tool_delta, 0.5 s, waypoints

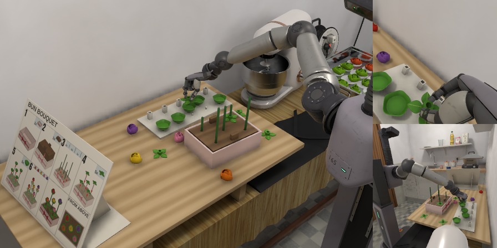R 30 948 1458, -24 93 -29, -77 0 64, 6, tips 14 25 104, 14 50 106, 6 37 54, -8 35 48. Base. Camera 1167, 1 59 80, 100 -2 0

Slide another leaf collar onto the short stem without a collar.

R551454488515500462494t500507498i501492497m500500500r500500500 B500500500
